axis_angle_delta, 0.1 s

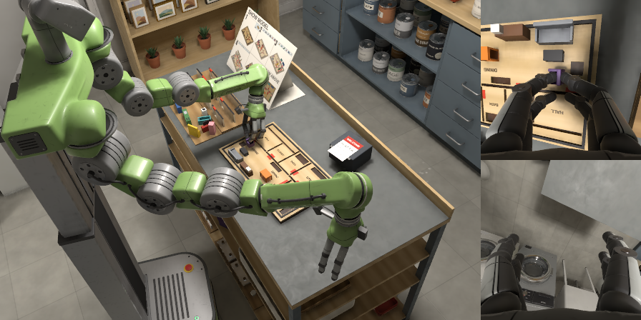R 624 -466 298, 0 0 -100, 76 64 0, 126, tips 18 -74 147, 18 74 147, -18 74 147, -18 -74 147. L 539 263 58, -23 -31 -92, -34 91 -22, 2, tips 20 6 146, 18 -12 148, -18 -15 146, -18 14 147. Base. Camera 327 -1055 1353, 8 68 -73, 97 -21 -10

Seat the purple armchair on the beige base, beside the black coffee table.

right position: 0.0 0.0 0.0
left position: -0.1 0.0 -0.2; rotation: 0.59 -0.77 0.25 0.2; gripper: 0.0; thumb: 0.0 -1.0 -0.5; index: 0.0 1.2 -0.4; middle: 0.0 0.0 0.0; ring: 0.0 0.0 0.0
base: 0.0 0.0 0.0
